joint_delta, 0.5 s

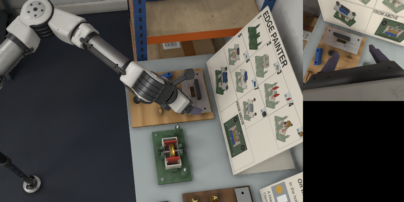R joints -50 102 94 101 -67 -72 94, 876 35 91, 56 18 -81, 45 -89 11, 92. Torso joints 590. Base. Camera 685 -466 1017, 8 49 -87, 99 -17 -1

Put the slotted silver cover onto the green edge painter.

R389465533489551756835500 B500500500
